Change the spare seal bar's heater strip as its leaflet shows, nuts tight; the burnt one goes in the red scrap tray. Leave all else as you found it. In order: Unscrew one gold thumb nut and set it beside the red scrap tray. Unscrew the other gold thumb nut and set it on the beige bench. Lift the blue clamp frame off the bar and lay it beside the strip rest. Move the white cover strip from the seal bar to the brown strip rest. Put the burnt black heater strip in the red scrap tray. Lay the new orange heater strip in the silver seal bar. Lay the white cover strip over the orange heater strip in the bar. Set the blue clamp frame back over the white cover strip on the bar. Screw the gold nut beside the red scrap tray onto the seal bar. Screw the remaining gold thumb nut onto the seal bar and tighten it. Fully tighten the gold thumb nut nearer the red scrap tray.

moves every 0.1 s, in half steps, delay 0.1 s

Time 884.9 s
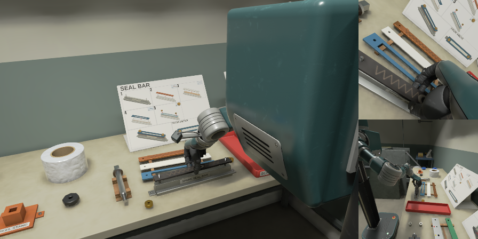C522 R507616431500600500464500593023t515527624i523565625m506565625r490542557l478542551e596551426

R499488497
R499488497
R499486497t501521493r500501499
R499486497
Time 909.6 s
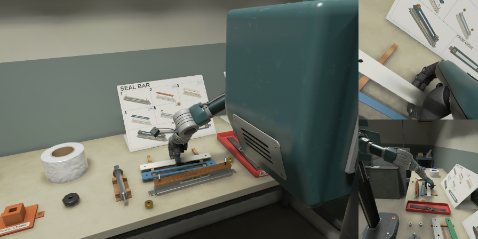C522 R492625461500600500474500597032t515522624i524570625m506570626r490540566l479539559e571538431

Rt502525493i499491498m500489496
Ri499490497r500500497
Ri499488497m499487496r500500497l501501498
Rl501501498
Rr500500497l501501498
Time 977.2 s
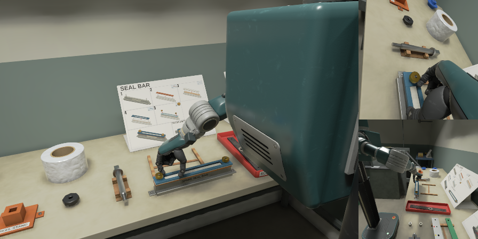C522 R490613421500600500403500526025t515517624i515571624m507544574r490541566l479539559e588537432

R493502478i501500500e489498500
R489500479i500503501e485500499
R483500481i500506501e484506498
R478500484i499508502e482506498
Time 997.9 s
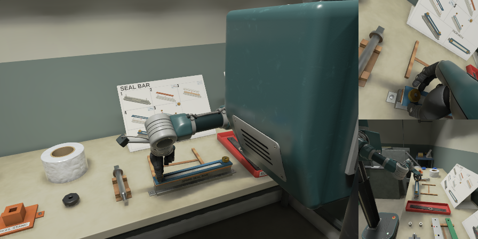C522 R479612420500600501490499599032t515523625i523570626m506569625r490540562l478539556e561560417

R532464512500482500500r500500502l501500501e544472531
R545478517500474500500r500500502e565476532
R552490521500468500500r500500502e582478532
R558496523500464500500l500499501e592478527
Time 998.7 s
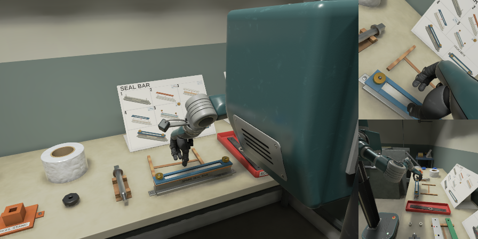C522 R499605428500600500452500588031t515523625i523570626m506569625r490540566l478539559e590549428

R559500524499464502500e592464498
R559498524500466500500
R560498522500466500500
R559500524500464500500
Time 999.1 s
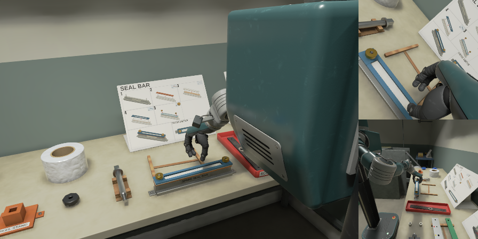C522 R512605433500600500431500572031t515523625i523570626m506569625r490540566l478539559e610542427

R559500524500464500500
R559500524500464500500
R558502523500464500500e552452485
R550504520500466500500e538450490
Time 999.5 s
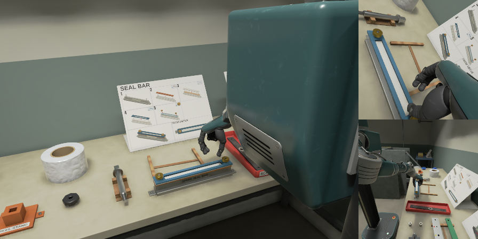C522 R526605438500600500414500550031t515523625i523570626m506569625r490540566l478539559e626533423

R539508516500470500500
R528518510
R517522506500496500500
R508516501
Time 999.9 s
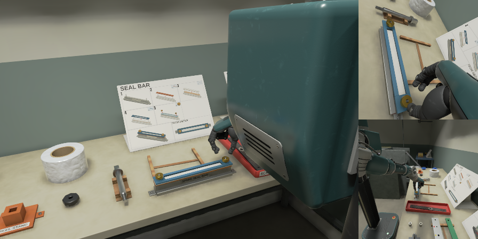C522 R536608443500600500405500532031t515523625i523570626m506569625r490540566l478539559e632527421

hold
hold
R500506494
R499512491500498500500
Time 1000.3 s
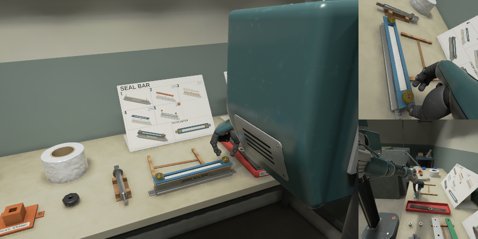C522 R536609443500600500405500532031t515523625i523570626m506569625r490540566l478539559e632527421

R501514492
R501516492
R500516494
R498512495
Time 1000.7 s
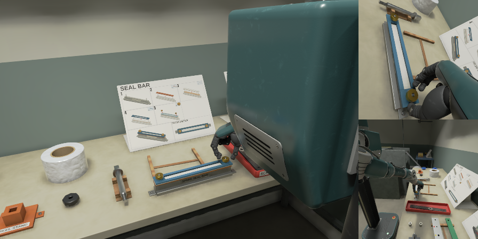C522 R537612442500600499405500531031t515523625i523570626m506569625r490540566l478539559e632529421

R497506497
R499502497
R499500497
Rt500503500i500496500m500497500
Rt500506500i500494500m500495500
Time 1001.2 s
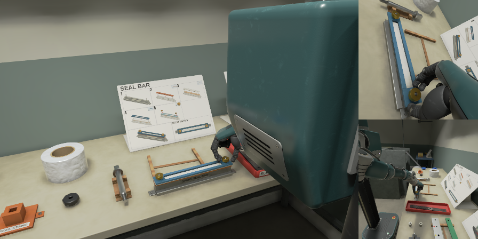C522 R537614442500600499405500531031t515523625i523570626m506569625r490540566l478539559e631530421

Ri500493500m500495500
Rt500505500i500493500m500495500
Rt500502500i500498499m500495500
Rt500500499m500495500
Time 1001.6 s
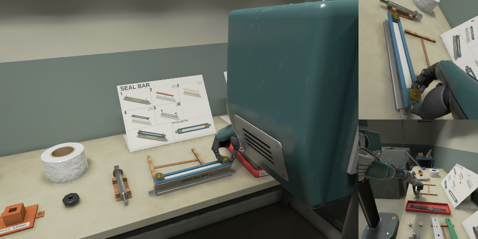C522 R536614442500600499405500531021t515528625i524564626m506564626r490540566l478539559e631530421

Rt501508498i499493498m500497499
Rt502519494i499488497m500493496r500500497l501501498
Rt503525492i498485496m499490495
Rt502523493i498486496m499491496r500500497l501501497
Rr500500497
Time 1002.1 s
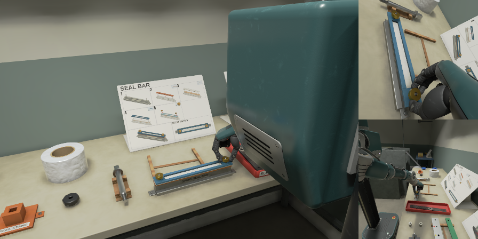C522 R537614442500600500405500531017t515530624i524563626m506561625r490540563l479540558e631530421

Rr500500497l500500498
Rr500500497l500500498
hold
Rt504521492i497485495r500500497l500501498
R499500496502502501500
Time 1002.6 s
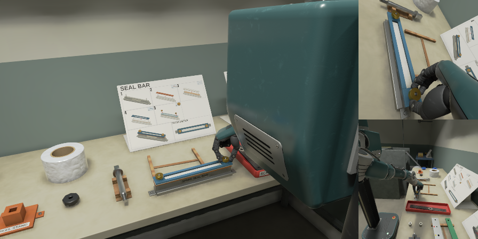C522 R537614442500600499405500531017t514531624i524563626m505561625r490540560l479540555e631530421

R499500496501518498500
R499500496499536497500t504521493r500501498l500501498
R499500497500544500500t504524491i497484494m500491495
R499500497500546500500t505527490i497482494m500489495
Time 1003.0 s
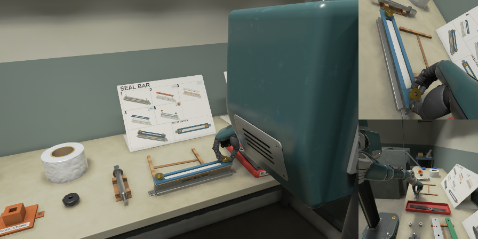C522 R537614442500600500410501543017t514531624i524563626m505561625r490540558l478541553e633533419

R499500497500546500500t506530488i497481493m500488494r499502499l500500499
R499500497500546500500
R499500497501544498500m500489495
R497500497501544498500
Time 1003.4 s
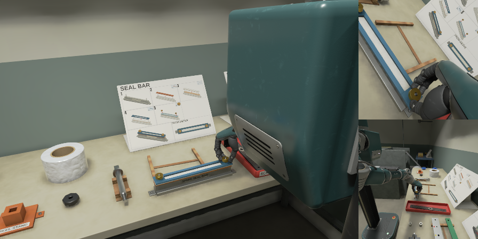C522 R537614441500600500430500571016t513531624i525563626m506560624r490542556l478542551e633541417

R497500497500546500500
R499500497500546500500
R496500499499544497500
R496500499499544497500
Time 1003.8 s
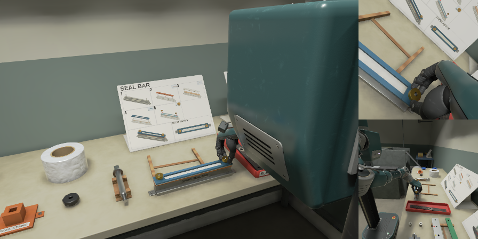C522 R537614441499600500457500590016t513530624i525562626m506560624r490543556l478542551e629548416

R498500499501546498500t508530487
R498500499500546500500
R498500499500544500500
R498500499501544498500
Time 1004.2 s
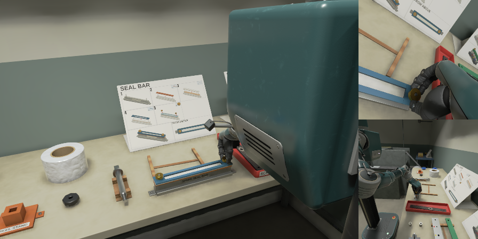C522 R537614441499600500493500600016t513530624i525562626m506560624r490543556l478542551e620556417

R498500499499546497500
R497500501498546499500
R497500501500544500500t509531487
R498500499501544498500
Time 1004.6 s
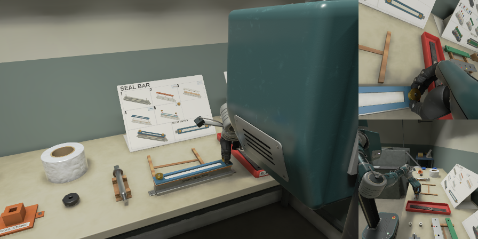C522 R537614441499600500526501597016t513530624i525562626m506560624r490543556l478542551e612562416

R498500499499546497500
R497500501498546499500
R498500499500546500500
R498500499501544498500
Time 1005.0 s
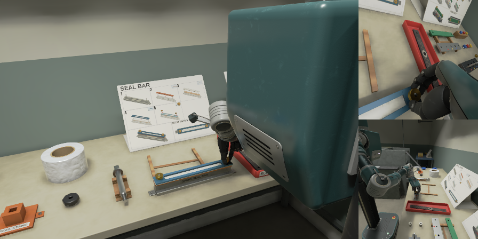C522 R537614441499600500556501583016t514530624i525562626m506560624r490543556l478542551e604567415

R498500499499544497500
R497500501498542499500
R499500502498528499500
hold
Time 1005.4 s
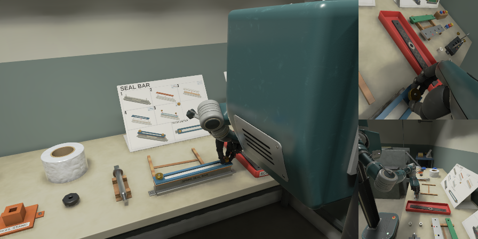C522 R537614441500600500579500562016t514530624i525562626m506560624r490543556l478542551e597558422

hold
R499500497500500500500i496482493m500491496
hold
hold
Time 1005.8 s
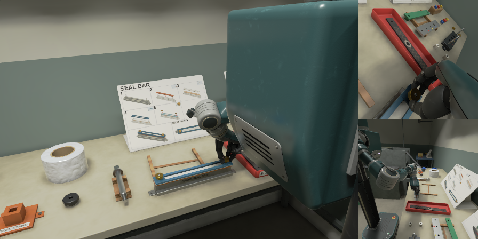C522 R537614441500600500580500560016t515530624i525562626m506560624r490543556l478542551e597558423

hold
R499498497500500500500
hold
hold
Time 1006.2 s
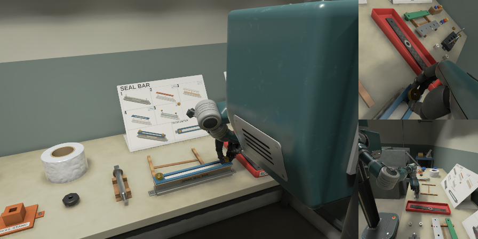C522 R537614441500600500580500560016t515530624i524562626m507560624r490543556l478542551e597557423

hold
Rt507530488m499492496
Rt503515495i498491497m500496498
Rt499500500i500500501m501500500
